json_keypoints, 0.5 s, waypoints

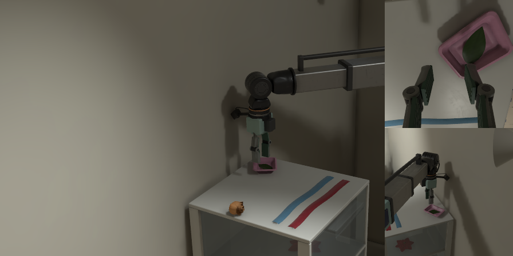R 581 -515 949, 0 0 -100, -100 5 0, 41. Camera 2010 374 1708, -73 -59 -36, -60 79 -7
{"arm": {"points": [581.3, -515.5, 1068.5, 611.6, -516.8, 948.5, 550.6, -513.5, 948.6]}}

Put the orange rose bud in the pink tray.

{"arm": {"points": [742.2, -467.3, 1065.2, 773.7, -470.9, 944.9, 709.0, -463.4, 945.4]}}
